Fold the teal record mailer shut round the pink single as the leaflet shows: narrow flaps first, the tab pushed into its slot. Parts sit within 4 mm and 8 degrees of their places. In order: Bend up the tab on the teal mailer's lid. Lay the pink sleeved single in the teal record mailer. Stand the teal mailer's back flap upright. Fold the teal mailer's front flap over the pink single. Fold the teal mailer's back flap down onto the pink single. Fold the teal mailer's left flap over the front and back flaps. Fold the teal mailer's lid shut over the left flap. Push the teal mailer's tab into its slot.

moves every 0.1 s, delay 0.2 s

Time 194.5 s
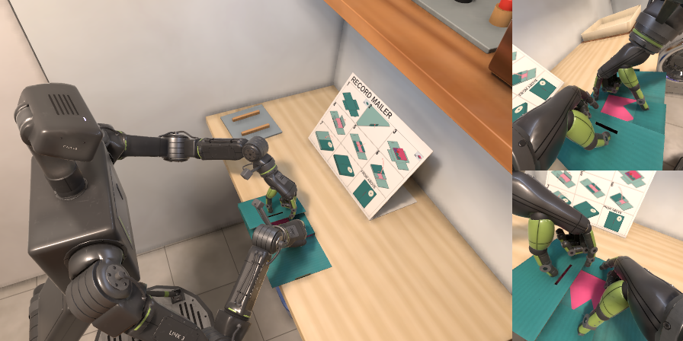C549 R521759410487593535592499539080t516480620i517607623m506543574r490540566l478539560e471741320 L516752428498596473409509540034t516487624i515419625m506457574r490460566l479461559e428730478

L498499513497488489500t500501500
L498499514497488490500e477511503
L498499514498487490500t499502500
L498499513499487489500
R499499499 L498499512499488490500
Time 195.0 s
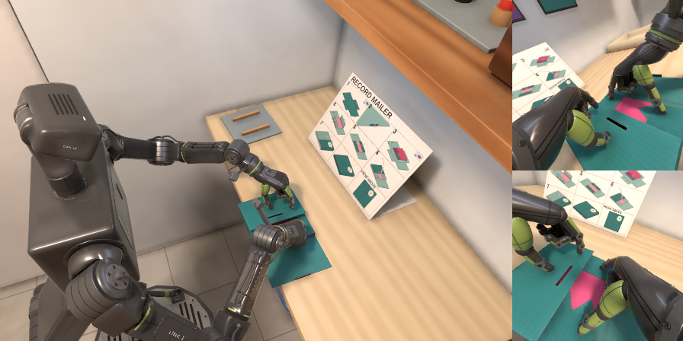C549 R521759410487593535592499539080t516480620i517607623m506543574r490540566l478539560e471741320 L517751435524592468407532520034t516487625i515418625m506457574r490460566l479461559e415738481

R499497499 L498501510499489491500
R499494500 L498503506500493494500t499502499
R499492500 L498505501
R499492499
R500492499
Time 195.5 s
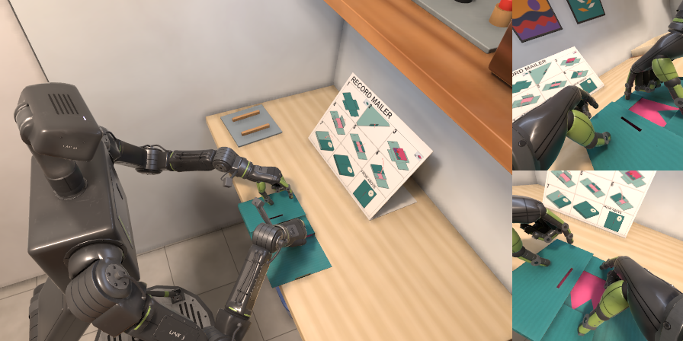C549 R520758410486593534592500539080t515480620i517608623m506543574r490540566l478539560e471740320 L517751441545585473412547502035t516488625i515418625m506457574r490460566l479461559e404745477

hold
R500497500 Lt498503500
hold
Lt498504501
R499498499t499512504i498485503
R499491497500499498500t499519504i498479503 L500502500
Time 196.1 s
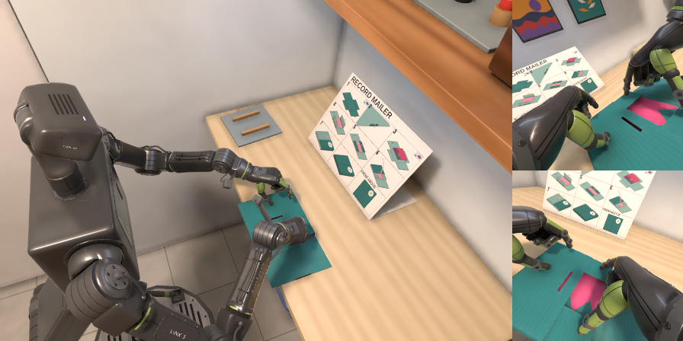C549 R521755410486593534592500539080t515480620i517607623m506543574r490540566l478539560e472739321 L517752441545585473412547501035t515488624i515418625m506457574r490460566l479461559e404745477

R500483494500498496500t500517503i499481502 L500503500
R499478488499495491500t501514501i500488500 Lt498504500
R497479481499493487500i500496500
R493488473499494485500t500504499i500497500e494496465 Lt498505500
R488498468499495485500t500503498
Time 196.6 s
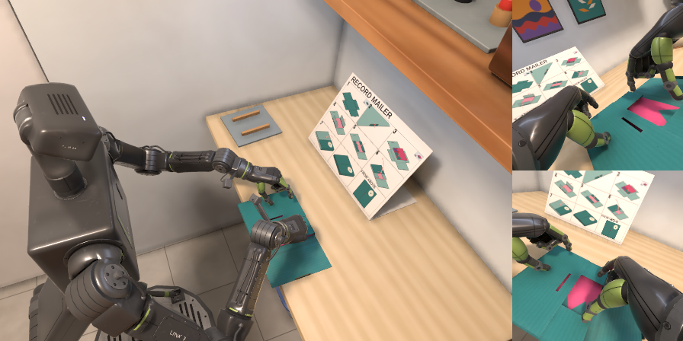C549 R521749408491594533590494542050t515499626i515585625m506543574r490540566l478539560e473738318 L517752441545585473412547501035t516488625i515418625m506457574r490460566l479461559e404745477

R485505466500496484500t500498500
R484507466500497483500t500510500i501487499m500500499r500500499l501500499
R483508466500497484500t500504500i500499500m500501500r499500500l501500500
R483508466500496484500t500503500i500502500r499500500
R483509465500496484500t500500499i500504500r500500501 Lt498506499
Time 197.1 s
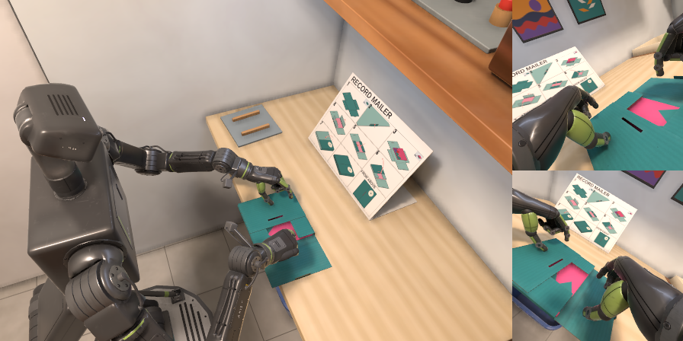C549 R515748391517593531581469550042t515505625i515580625m506543574r490540566l479539560e463737296 L517752441545585473412547501035t515488625i515418625m506457574r490460566l479461559e404745477

R484508468500497485500t500502500i500503500
R490504481499498490500m500499500
R496501494 L499503500
hold
hold
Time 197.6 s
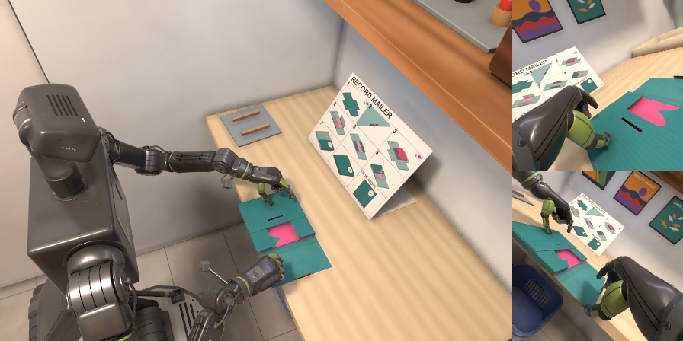C549 R508752375539586532567450555037t515511624i515582625m506544574r490540567l479539560e445732276 L517752440545585474412547501036t515488624i515418625m506457574r490460566l479461559e404746477

hold
Lt498505501
R499500501
Lt499505501
hold
hold
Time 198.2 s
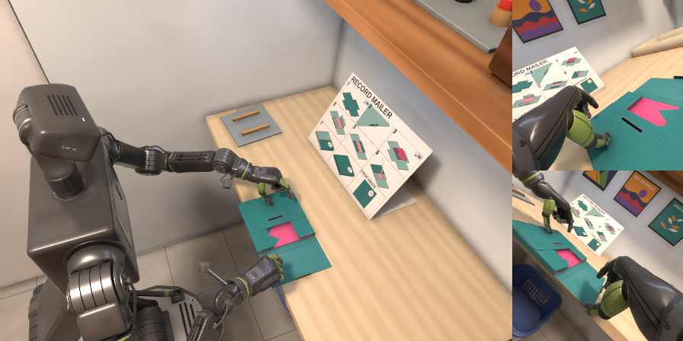C549 R508752375539586532566450555036t515512625i515582625m506543574r490540567l479539560e445732276 L517752440545585474412547501035t515488624i515418625m506457574r490460566l479461559e404746477

R493500519 Lt499506500
R485501538
R481501547
R482502546e501530546
R483502544e500525545
R484502541e498521543
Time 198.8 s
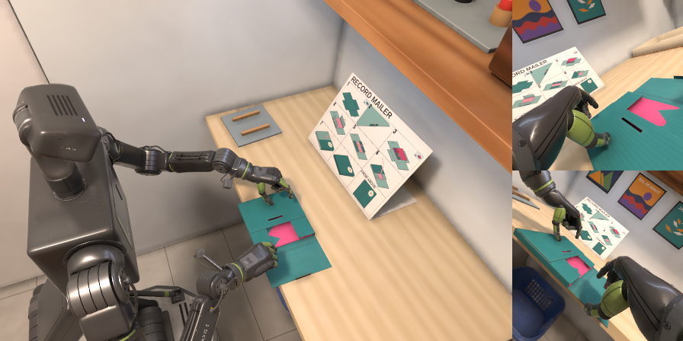C549 R503753388539587532567450555036t515512625i515582625m506543574r490540567l479539560e446743289 L517752441545585474412547501035t515488625i515418625m506457574r490460566l479461559e404745477

R488501532 Lt498507499
R494501523
R497501517
R499501513
R501500508
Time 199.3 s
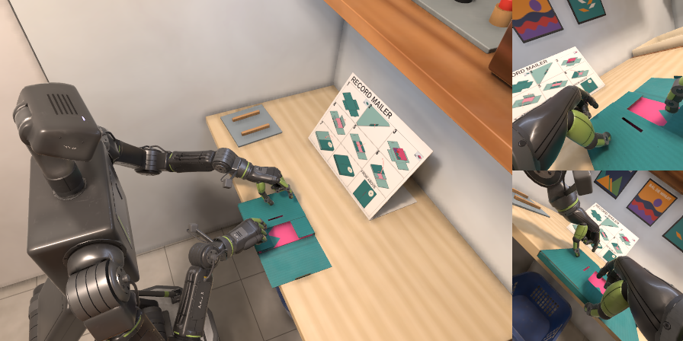C549 R497754407539587531567450555036t515512625i515582625m506543574r490540567l479539560e446753309 L517752441545585473412547501035t516488624i515418625m506457574r490460566l479461559e404745477

R503499504
R503499502
R504499501
R504499501 Lt498506500
R504500502
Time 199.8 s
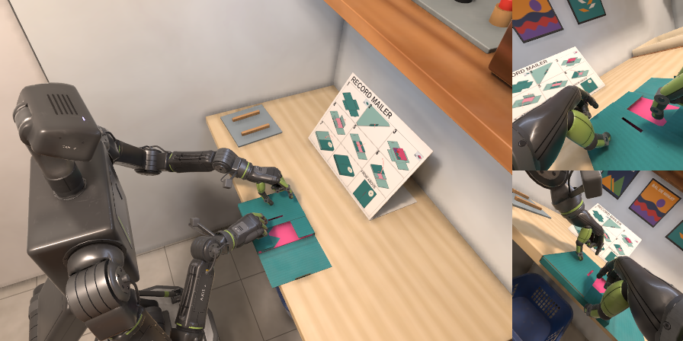C549 R498755412539587532567450555038t515510625i515582625m506543574r490540567l479539560e447754314 L517752441545585474412547501036t516489624i515418625m506457574r490460566l479461559e404745477

R503500501t499503500
Rt499504499
R501499500 Lt500506501
Rt499505499
hold
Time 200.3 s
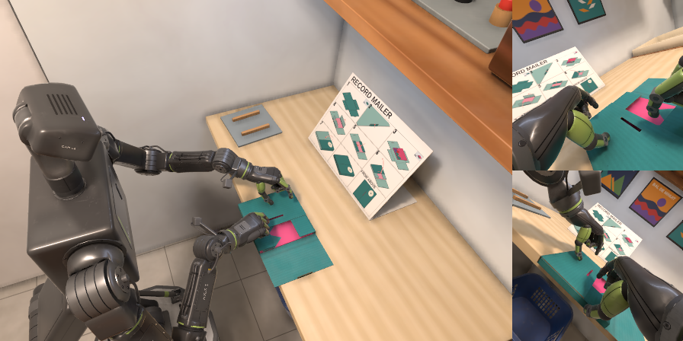C549 R499755412538587532567450555039t515509624i515582625m506543574r490540567l479539560e448754314 L517752441545585474412547501035t514488624i515418625m506457574r490460566l479461559e404745477

Rt500506500 Lt501507500
R499496499501498499500
R498494499501497499500t500507501
R500493499 Lt501508500
R502494500
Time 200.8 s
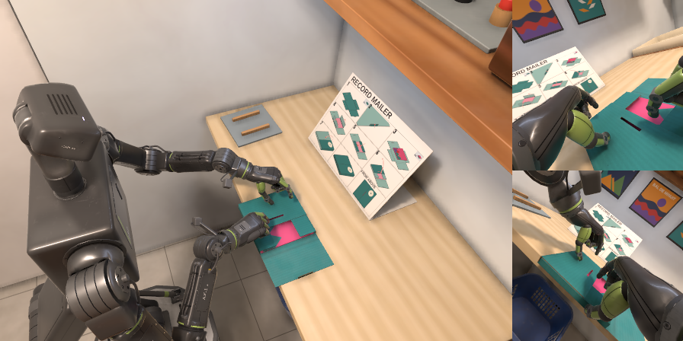C549 R499755412538587532566450556038t515510624i515582625m506543574r490540567l479539560e448753314 L517752441545585474412547501035t515488624i515418625m506457574r490460566l479461559e404745477

R503497501t500503500
R503500501
R502502501 Lt501509500
R502503501
R503503501
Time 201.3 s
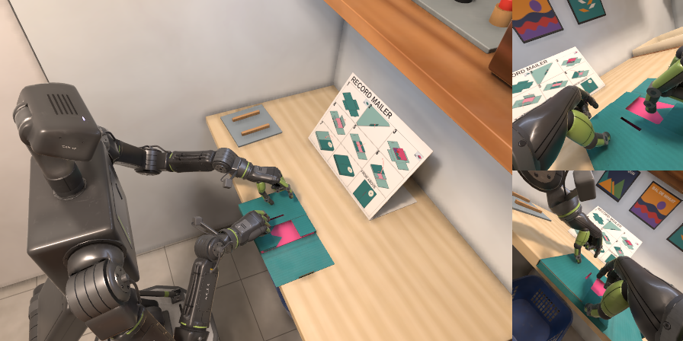C549 R500753412538586533565449557037t515511625i515582625m506543574r490540567l479539560e449753314 L517752441546585474412548501035t515488624i515418625m506457574r490460566l479461559e404745477

R503503501
R503503501t500503499
R504503501
R503502501500500500500
Lt501509499
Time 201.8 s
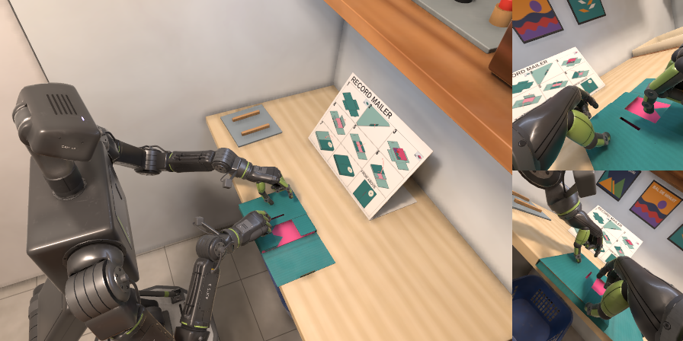C549 R501754413538586533565450557036t515512624i515582625m506543574r490540567l479539560e450753314 L517752441546585474412548502035t515488624i515418625m506457574r490460566l479461559e404745477

Rt500502500
hold
Rt500502501 Lt501509500
Lt501508500
hold
R501503500 L499504498t502507500
R501504501
R502505501
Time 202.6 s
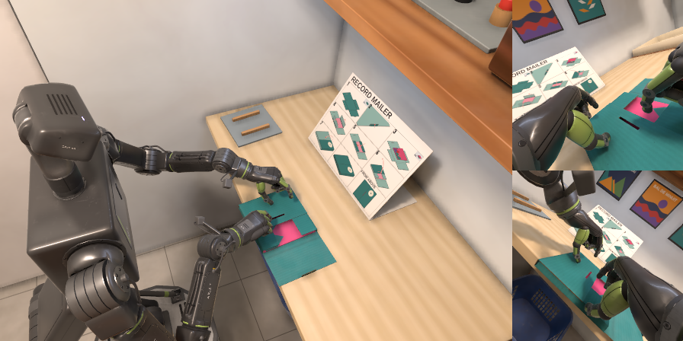C549 R502754413538587533565450557036t515512625i515582625m506543574r490540567l479539560e450753314 L517752441546585474412548502036t515489624i515418625m506457574r490460566l479461559e404745477

Rt500502500 Lt502507500
R503504501
R503504501
Lt502506501
hold
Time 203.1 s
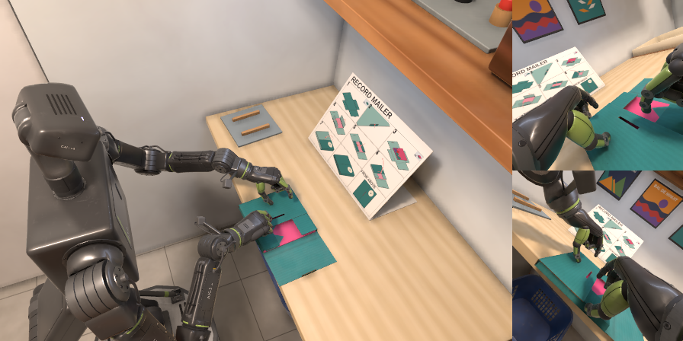C549 R502754413538587533565450557037t515511624i515582625m506543574r490540567l479539560e450753314 L517752441546585474412548502035t516488624i515418625m506457574r490460566l479461559e404745477

hold
L500504499
Lt501507500
R502503501
R503504501
hold
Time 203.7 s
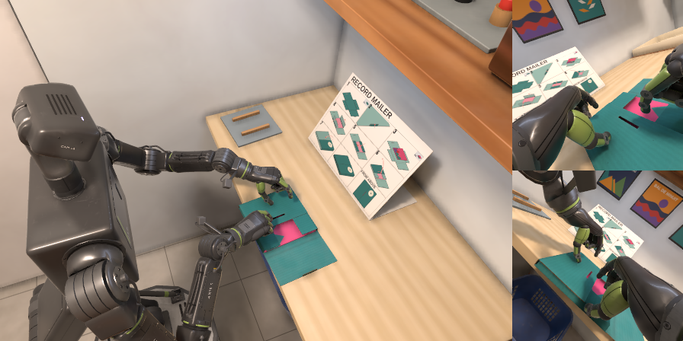C549 R502754413538587533565450557037t515511624i515582625m506543574r490540567l479539560e450753315 L517752441546585474412548502035t516488624i515418625m506457574r490460566l479461559e404745477

R502504500
hold
R501503500t500504500 Lt500508500
R500501499
R498498499
R497495498
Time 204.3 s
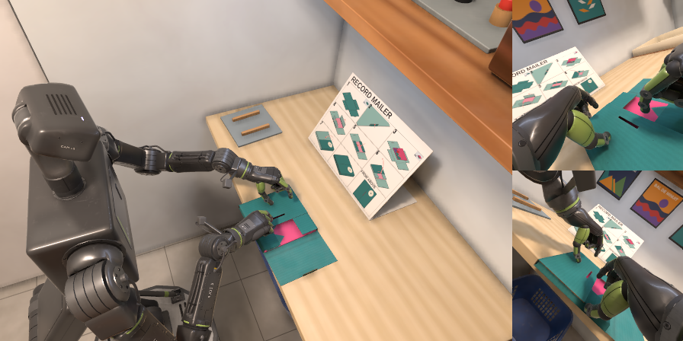C549 R502754413538587533565450557037t515511624i515582625m506543574r490540567l479539560e451752315 L517752441546585474412548502035t516488624i515418625m506457574r490460566l479461559e404745477

R496492498
R495491497 Lt499508500
R496493498t500498500
R497496499
hold
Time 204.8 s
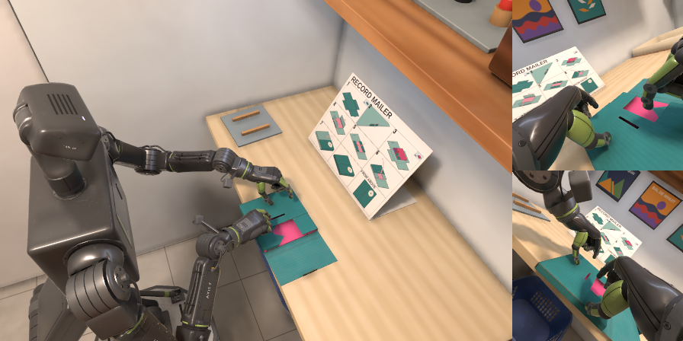C549 R501751413538586533565450557034t515514624i515582625m506543574r490540567l479539560e450752314 L517752441545585474412547501036t516488624i515418625m506457574r490460566l479461559e404745477

hold
Rt500499500 Lt498507500
R507499493500499500500
R519498482500497500500 L498504499
R530497476500496500500e521480469
R535497478500497500500e522478473 L499503500
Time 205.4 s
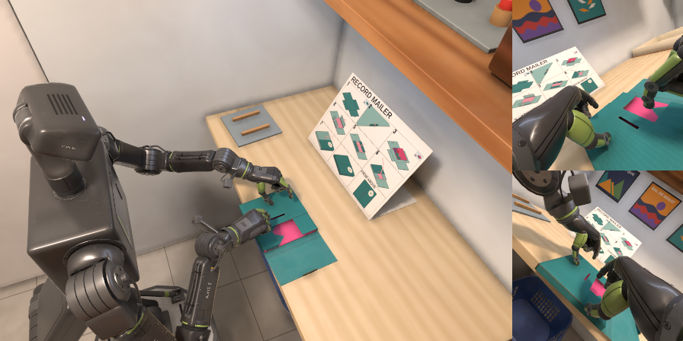C549 R501751412538586533565450557036t515511624i515582625m506543574r490540567l479539560e451752313 L517752441545585474412547501036t516488624i515418625m506457574r490460566l479461559e404745477

R535498488500498500500e520482485 Lt498508500
R534501501
R534503509 L498503501
R533504511
R526506509
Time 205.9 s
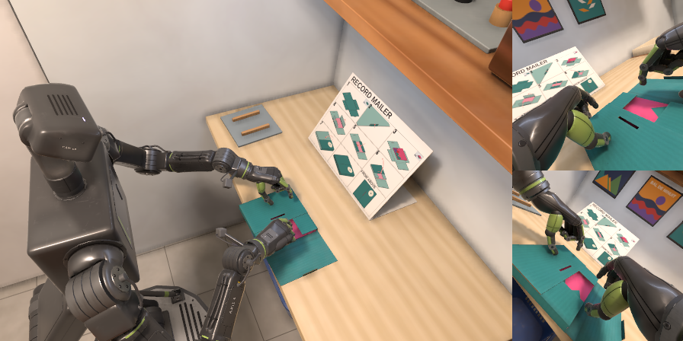C549 R519750404536587535562450560037t515511624i515582625m506543574r490540567l479539560e461743304 L517752441545585474412547501035t516488624i515418625m506457574r490460566l479461559e404745477

R515508506
R507508504
R503508503 Lt497508500
R501506503
R499503504
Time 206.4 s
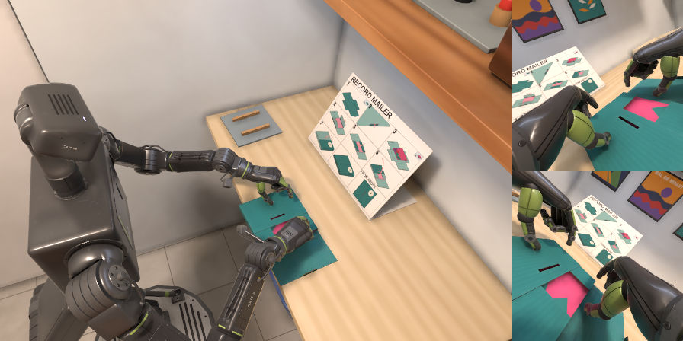C549 R531754408536587535562450560037t515511624i515582625m506543574r490540567l479539560e466741309 L517752441545585473412547501035t516488624i515418625m506457574r490460566l479461559e404745477

R499503504
R498502504 Lt497509499
R498502504
R497502504
Rt503498500
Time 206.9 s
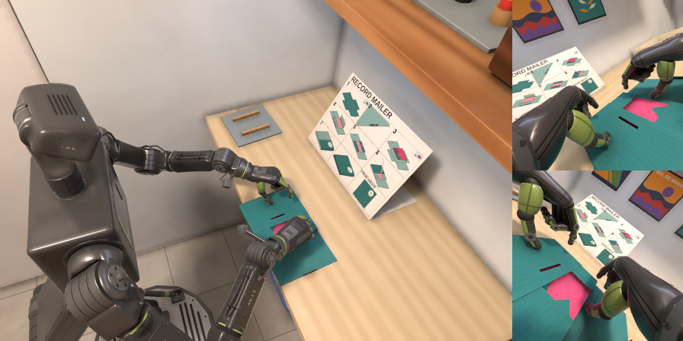C549 R531755409536587535562450560036t513512624i515582625m506543574r490540567l479539560e466742311 L517752441546585474412548501035t516488624i515418625m506457574r490460566l479461559e404745477

R498502502
Lt497508500
Rt504497501
Rt503496501 Lt497507500
hold
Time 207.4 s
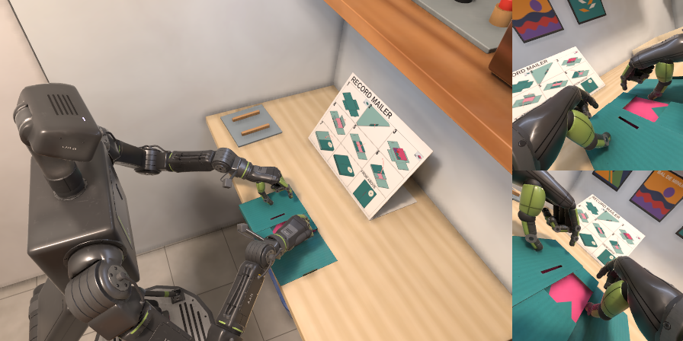C549 R531756410536587535562450560035t514513624i515582625m506543574r490540567l479539560e466742312 L517752441546585473412548501036t516489624i515418625m506457574r490460566l479461559e404745477

R498501501 L498503501
R497501502t503496500
Rt503495500
R497501502
hold
hold
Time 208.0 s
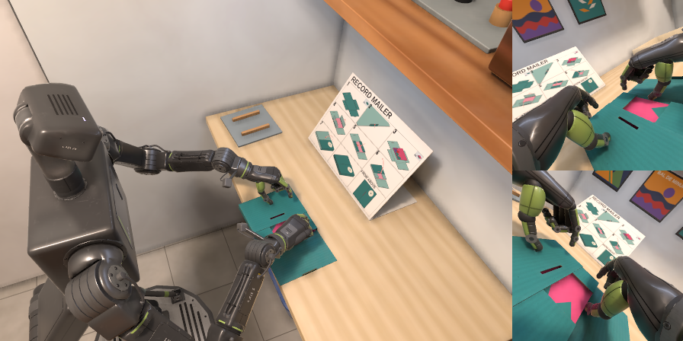C549 R531755411536587535562450560036t515512625i515582625m506543574r490540567l479539560e466742312 L516752441545585473412547501036t515489624i515418625m506457574r490460566l479461559e404745477

Rt504496500 Lt498506500
R497500502
hold
R497500503
Rt505496500
Rt505497500
hold
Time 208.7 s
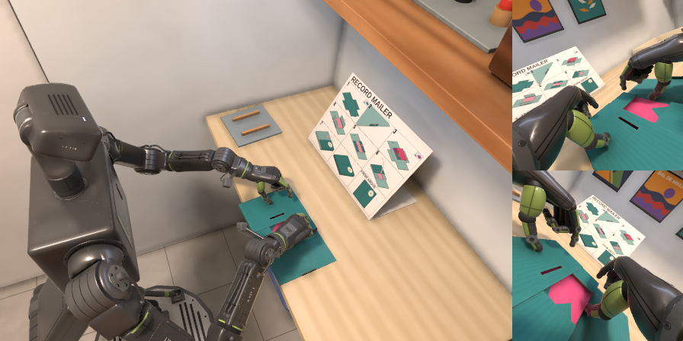C549 R531755411536587534562450560038t514510624i515582625m506543574r490540567l479539560e466743313 L516752441545585474412547501036t515489624i515418625m506457574r490460566l479461559e404745477

Rt506498500
hold
R497500501t507498500 Lt499505500
R497499501t507499500
hold
Lt499505501
Rt506500501
Rt506501501
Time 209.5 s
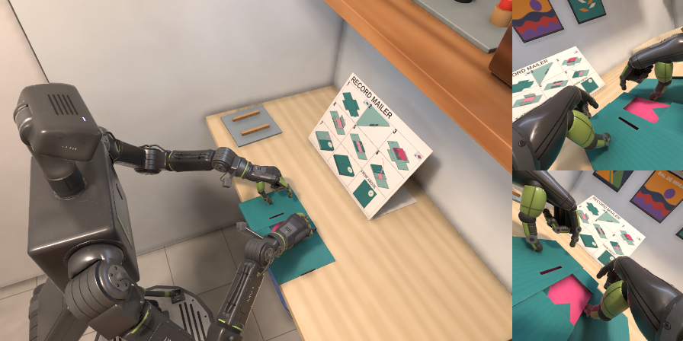C549 R531755411536587534562450561039t515509624i515582625m506543574r490540567l479539560e466743313 L516752442545585474412547501036t515489624i515418625m506457574r490460566l479461559e404745478

hold
Rt501501500 Lt499505500
Rt500501500
Rt499501500
R500497500t498501500
R500493500t497501500 Lt500505499
R499490500498500502500
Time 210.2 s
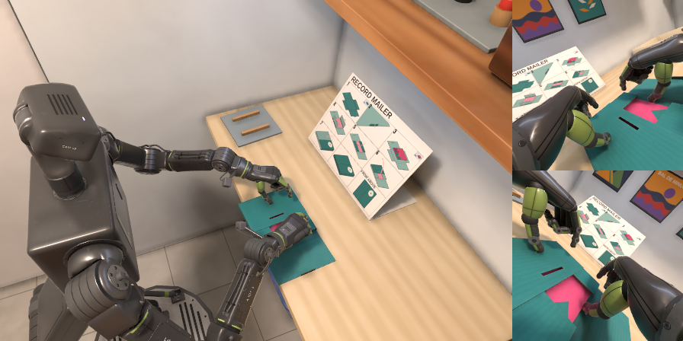C549 R530755412536587535562450560037t519511625i515582625m506543574r490540567l479539560e466743313 L516752442545585474412547501036t515488625i515418625m506457574r490460566l479461559e404745478

R496490500494501507500t498500500
R493492500490502511500 Lt499505500
R492496500488502512500 Lt499505500
R492498500488502513500
R492498500488502513500
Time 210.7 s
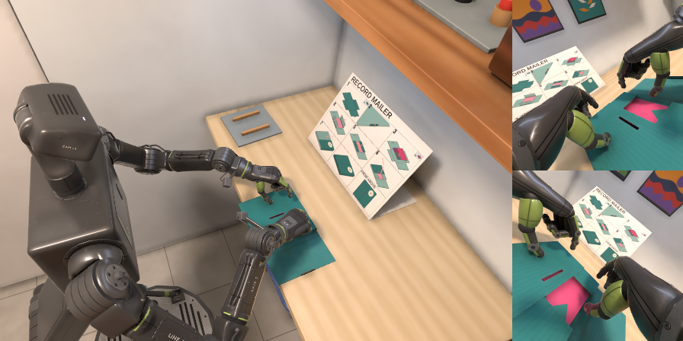C549 R528752412526593525568464563037t516511625i515582625m506543574r490540567l479539560e471740316 L516752442545585474412547501036t516489624i515418625m506457574r490460566l479461559e404745478

R492498500487502513500
R492499499487502513500
R492498500488502513500
R492499500488502513500
R492500500488502513500
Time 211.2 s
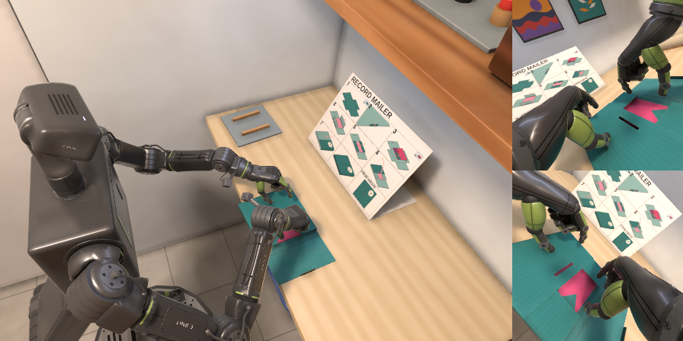C549 R523752411503600503576496565037t516511625i515582625m506543574r490540567l479539560e479733325 L516752442545585474412547501036t516489624i515418625m506457574r490460566l479461559e404745478

R492503499489502512500 Lt499504501
R493506499491502509500
R494508500
R496508500499500501500
R498507499
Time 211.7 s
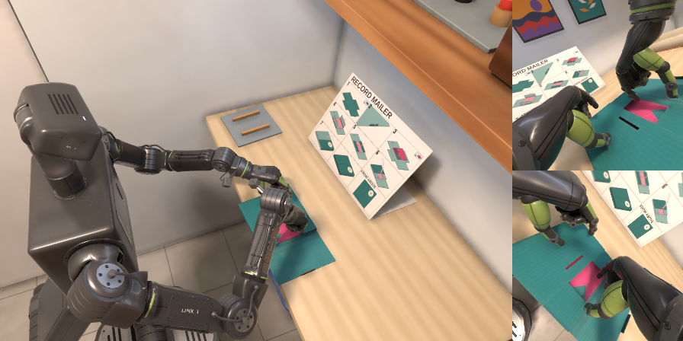C549 R518754410482597485576524560037t516511625i515582625m506543574r490540567l479539560e483728336 L516752442545585474412547501036t516488625i515418625m506457574r490460566l479461559e404745478

R500506499
R500504499
R499503499
Lt499505499
hold
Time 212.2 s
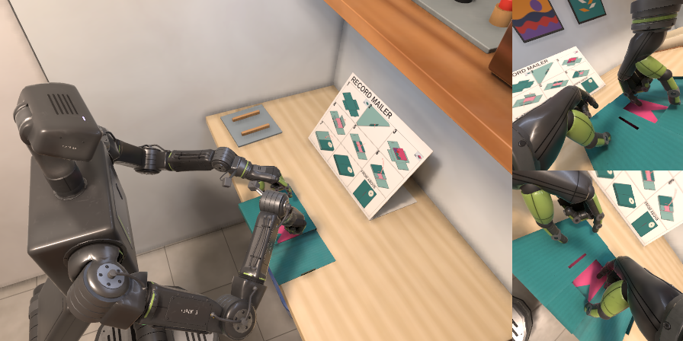C549 R518757410482597485576523560036t516511625i515581625m506543574r490540567l479539560e482729336 L516752442545585474412547501035t516488625i515418625m506457574r490460566l479461559e404745478

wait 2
R499502498i499502500 Lt498505500
R500501498
hold
R501501497i500503501
R501501497
R502501497i500503500 Lt498505501
hold
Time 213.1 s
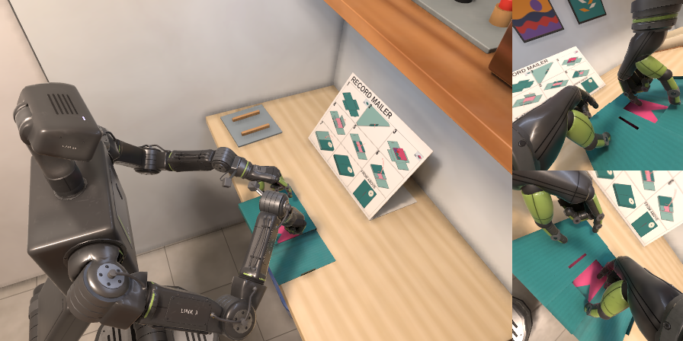C549 R518757410482597486576523561036t516511625i515581625m506543574r490540567l479539560e482729336 L516752442545585474412547501036t516489624i515418625m506457574r490460566l479461559e404745477

hold
Ri499504500
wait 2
R500502498
R500503498
R500504498i499503500
R501504497 Lt499506499
hold
R502503496
